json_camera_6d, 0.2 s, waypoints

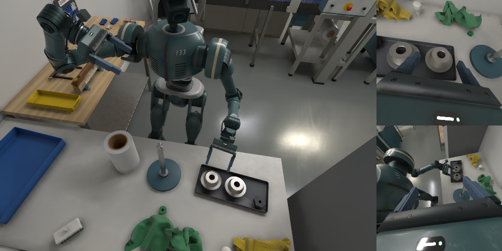R -215 -217 644, 82 41 40, -10 78 -61, 110. L 138 187 916, -33 94 -2, -92 -32 21, 92. Base. Camera 938, 3 -60 -80
{"right": {"position": [-0.215, -0.217, 0.644], "rotation": [0.564, -0.464, -0.683, -0.096, 0.785, -0.613], "gripper": 0.110}, "left": {"position": [0.138, 0.187, 0.916], "rotation": [-0.193, -0.087, -0.977, -0.924, -0.318, 0.211], "gripper": 0.092}, "base": [0.000, 0.000, 0.000]}

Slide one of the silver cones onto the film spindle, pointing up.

{"right": {"position": [-0.215, -0.217, 0.644], "rotation": [0.564, -0.464, -0.683, -0.096, 0.785, -0.613], "gripper": 0.110}, "left": {"position": [0.138, 0.188, 0.916], "rotation": [-0.195, -0.087, -0.977, -0.923, -0.319, 0.213], "gripper": 0.092}, "base": [0.000, 0.000, 0.000]}
